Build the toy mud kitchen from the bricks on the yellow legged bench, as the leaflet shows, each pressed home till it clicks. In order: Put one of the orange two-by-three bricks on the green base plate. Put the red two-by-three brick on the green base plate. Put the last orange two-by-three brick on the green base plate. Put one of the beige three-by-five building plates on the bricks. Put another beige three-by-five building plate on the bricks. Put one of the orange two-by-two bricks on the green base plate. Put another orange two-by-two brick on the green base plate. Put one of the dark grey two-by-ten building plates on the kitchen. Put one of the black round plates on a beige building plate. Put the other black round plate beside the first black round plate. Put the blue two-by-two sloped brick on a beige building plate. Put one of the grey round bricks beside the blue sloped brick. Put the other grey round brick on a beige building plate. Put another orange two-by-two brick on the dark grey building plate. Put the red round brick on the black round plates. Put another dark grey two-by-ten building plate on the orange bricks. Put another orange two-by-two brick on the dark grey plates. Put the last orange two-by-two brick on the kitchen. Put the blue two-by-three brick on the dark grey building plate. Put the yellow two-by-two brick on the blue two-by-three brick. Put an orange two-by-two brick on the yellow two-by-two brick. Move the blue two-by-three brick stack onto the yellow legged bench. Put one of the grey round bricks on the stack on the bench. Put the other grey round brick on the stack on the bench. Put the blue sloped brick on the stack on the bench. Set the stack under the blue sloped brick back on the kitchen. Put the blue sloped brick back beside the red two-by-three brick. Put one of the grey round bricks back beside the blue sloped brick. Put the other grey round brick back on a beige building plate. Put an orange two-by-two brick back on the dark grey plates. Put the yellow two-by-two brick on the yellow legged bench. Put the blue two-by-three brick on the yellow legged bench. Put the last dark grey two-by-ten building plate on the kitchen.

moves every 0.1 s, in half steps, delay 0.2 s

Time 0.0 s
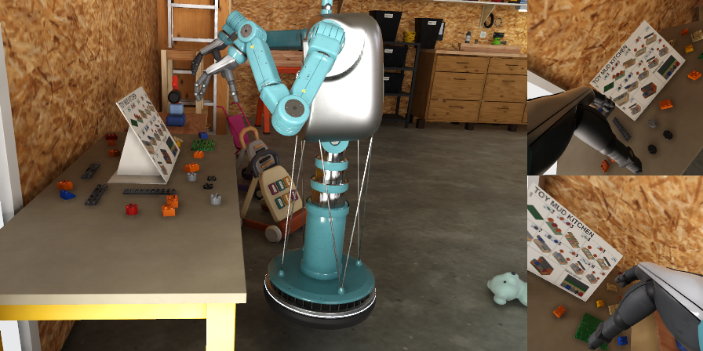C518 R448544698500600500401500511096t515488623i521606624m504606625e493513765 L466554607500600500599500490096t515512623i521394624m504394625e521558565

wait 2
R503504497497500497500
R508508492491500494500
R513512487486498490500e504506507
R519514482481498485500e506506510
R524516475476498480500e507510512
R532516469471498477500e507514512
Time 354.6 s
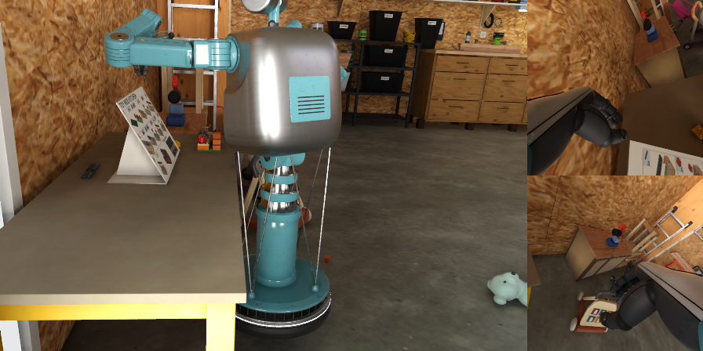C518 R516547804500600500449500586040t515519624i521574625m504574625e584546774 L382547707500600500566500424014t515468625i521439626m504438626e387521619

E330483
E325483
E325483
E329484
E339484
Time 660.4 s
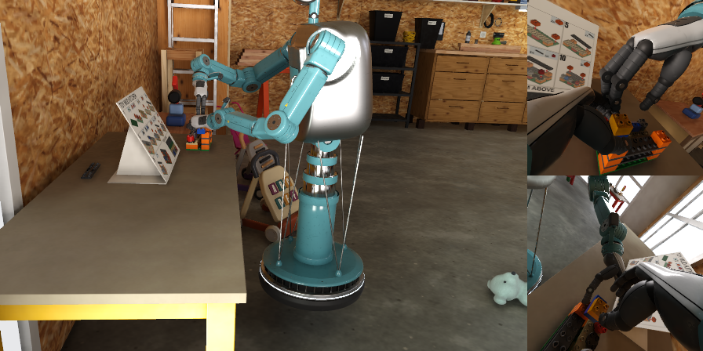C518 R440587716500600500503500400045t515517624i521577625m505577625e486558785 L440601715497548588600500503046t515483625i521422625m505423625e518578623

L498506502490500500500
L500504502492500500500
L500504500494500500500
L500504500496500500500
hold
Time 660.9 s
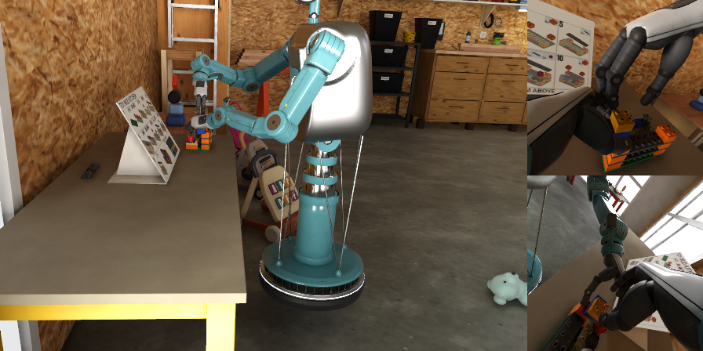C518 R440587716500600500503500400045t515517624i521577625m505577625e486558785 L440603715497555583600500503046t515483625i521422625m505423625e518579625

L500502502498500500500
hold
L500500500
hold
Lt500498500i500502500m499502500
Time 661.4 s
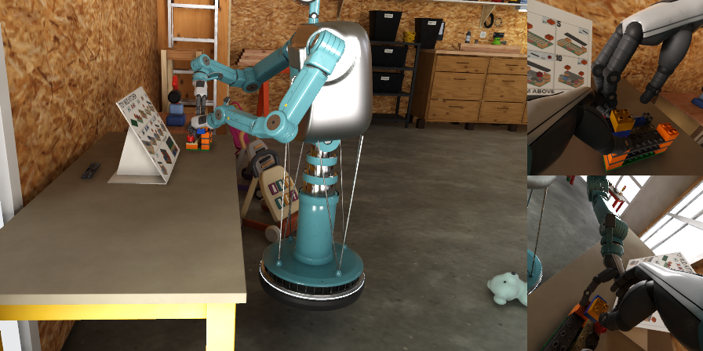C518 R440587716500600500503500400045t515517624i521577625m505577625e486558785 L440604715497557582600500503046t515483625i521422625m505423625e518579626

Lt500496499m500501500
Lt500490498i500506499m500503499
Lt500499500i500501500m500501500
Lt500495500i500504500m500502500
Lm500502500
Lt500494499i500504500m500503500
Lt500496499
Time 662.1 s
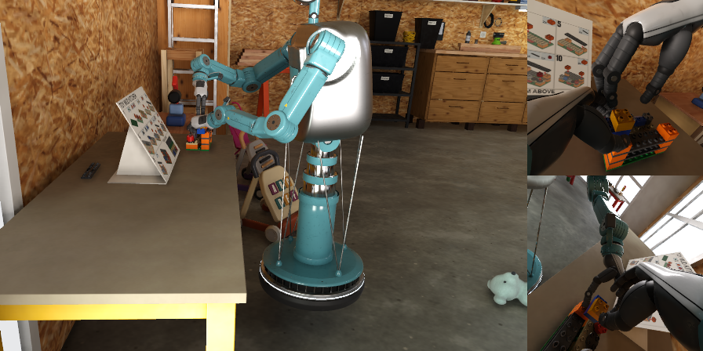C518 R440587716500600500503500400045t515517624i521577625m505577625e486558785 L440604715497557582600500503037t515478624i521426625m504425625e518579626

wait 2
L500500500t500496500i500504500m500503500
Lt500495499i500505499
Lt500494499i500506499m500504499
Lt500492498i500506498m500504499
Lt500491498i500506499
Lt501490498i500507499
Lt501489497m500504499
Lt501487497i500509498m500505499
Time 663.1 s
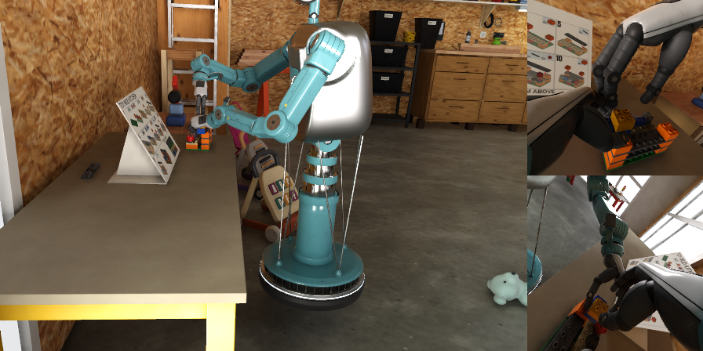C518 R440587716500600500503500400045t515517624i521577625m505577625e486558785 L440603715497557582600500503027t516473624i521431625m504430625e518579626

hold
Lt501485496i500510497m500506498
Lt501484496i499511497
R500502500i500499500 Lt501483495i499512497m500507498
R500514500 L500502500t502482495
R500526502 L500504500t502481494i500513496
R498532502 L500506500t502480494m500507498
R498532502 L500508500t502479493i500514496
R500528500 Lt502478493m500508498
R500522500 L500508500t501477493i499515496
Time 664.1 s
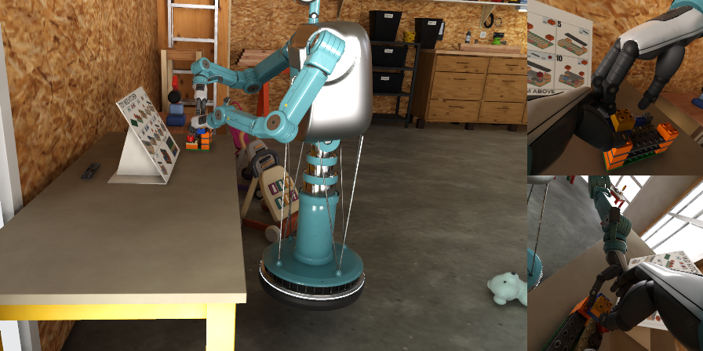C518 R439592716500600500503500400045t515517624i521576625m505577625e488559785 L440604715497557582600500503026t516472624i521431625m504431625e518579626

R500516500 Lt501476492i499516496
R500512500
R498508500m499499500
R498506500
hold
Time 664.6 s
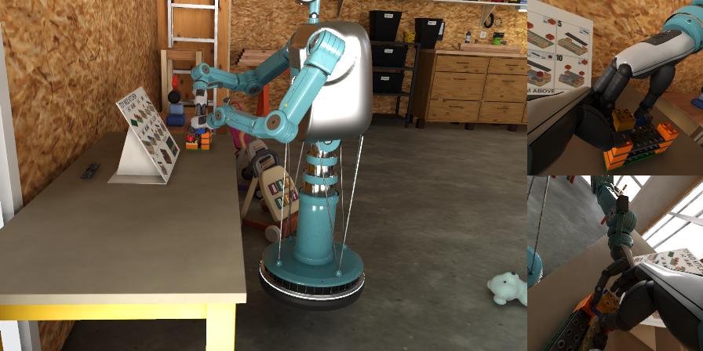C518 R440597716500600500503500400045t515517624i521576625m505577625e489561785 L440604715497557582600500503026t516472624i521431625m504431625e518579625

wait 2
Rt500502500i500499500
R498504502t500506500i500496500m500498500
Rt500504500m500497500
Rt500508499i500495499
R500500500t500501500i500499500
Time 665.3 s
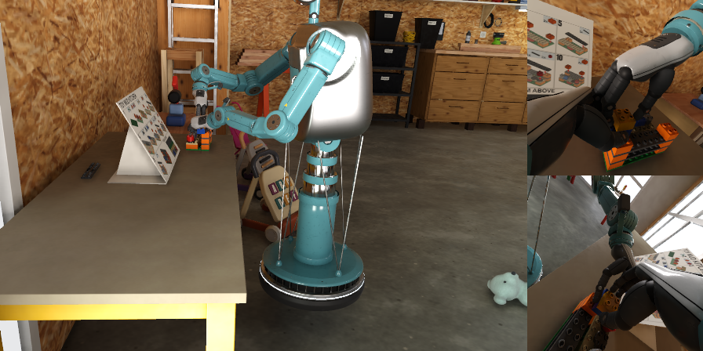C518 R439597716500600499503499400039t515520624i521574625m504575625e489561785 L440604715497556583600500503026t516472624i521432625m504431625e518578625

Rt500505500i500497500m500498500
Rt500498501i500501501m500499501 L500508500498500498500
Rt500500501i500499500m500498500
Rt500502500i500498500
Rt500509498i500494499m500497499
Rt500503500i500498500m500498500
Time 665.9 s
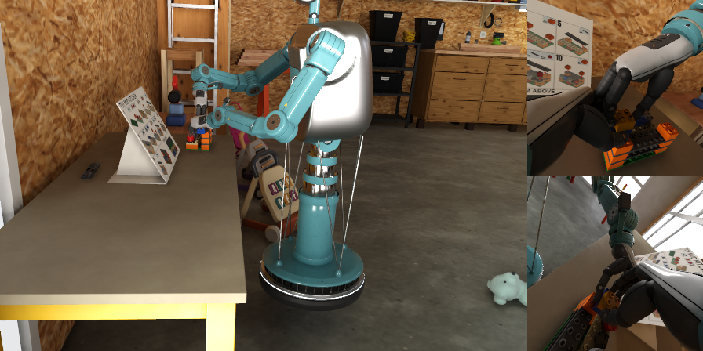C518 R439597716500600500503500400032t515524625i521570625m504571625e489561785 L440604715497557582600500503026t516472624i521432625m504431625e518578625

Rt500499500i500501500m500495500
Rt500505499i500497500m500499500
Rt501516496i499490498m500496499
Rt502527491i499484495m500493497
Rt503528490i499483494m500492496
Rt503528490i500482494m500491497
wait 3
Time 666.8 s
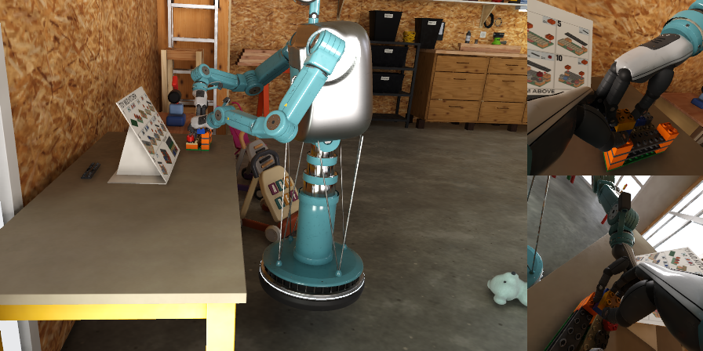C518 R439597716500600500503500400026t515527624i521568625m504568625e489561785 L440604715497557582600500503026t516472624i521432625m504431625e518578625

hold
Lt500476492m501508497
R500498498 L500510500
R500496498 L500512500
R500494500 L500514500
R500492500 L500516500
R500490500 L500518500
R500486498
R498484498
R498484498
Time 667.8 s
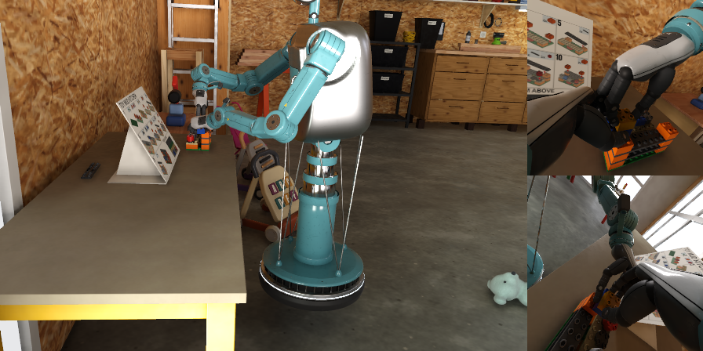C518 R439597717500600500503500400026t515527624i522567625m504568625e489561785 L439604715497556583600500503026t517472624i522432625m505432625e518578625

R500492500 L502516500
hold
R498500502
hold
Lt498476492m500507498
hold
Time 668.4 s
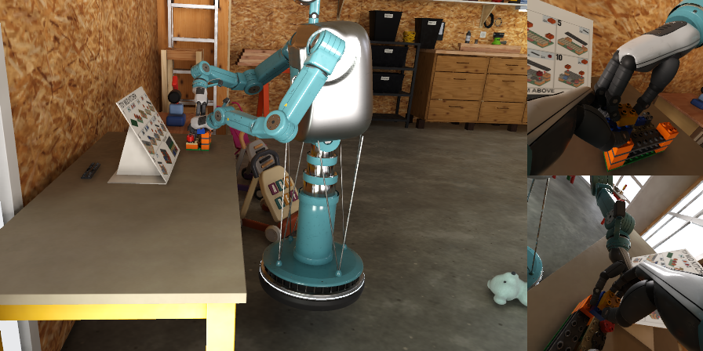C518 R439594716500600500503500400026t515527624i522568625m504569625e488560785 L439604715497556583600500503026t517472624i522432625m505432625e518578626

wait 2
R500496500
R500492500t503525491i498484495
R498490500t503524492
R498492500i499485496m501492497
Rt503523493
Ri500485496
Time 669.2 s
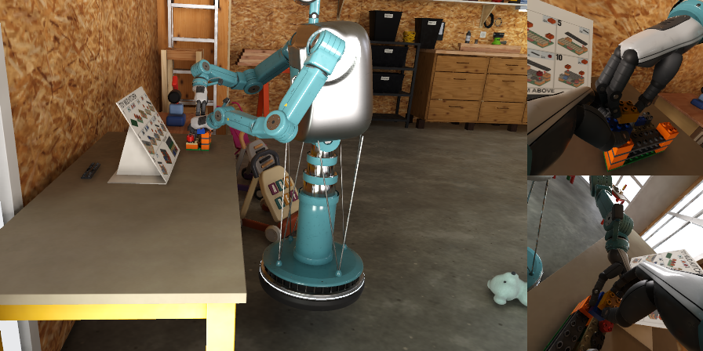C518 R439593716500600500503500400026t515527624i520568625m504568625e488560785 L439604715497556582600500503026t517472624i522432625m505431625e518578626

Rt502522493 Lt497476491
hold
Ri499486496
hold
Lt498472489i499518494m500509497
L500508500t498469488i499521493m500510497
L500500498t498476491i499516495m500508497
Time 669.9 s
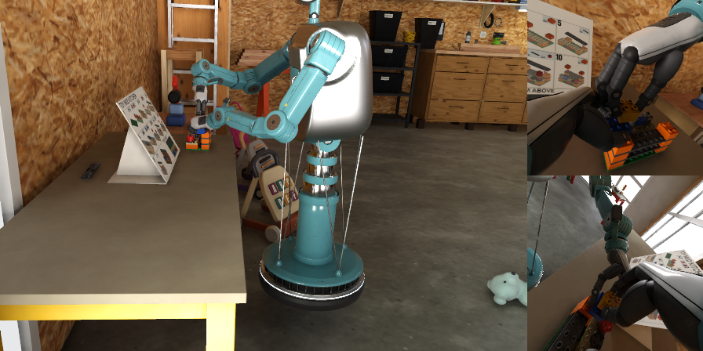C518 R440592716500600500503500400026t515527624i521568625m505568625e488559785 L439604715497556582600500503026t517472624i522431625m505431625e518578626

L500500498t499492498i499505499m500503499
Lt501501500i500499500m500499500
Lt501501500i500498500m500499500
Lt501502500i500498500m500498500
Lt500502500i500498500m500498500
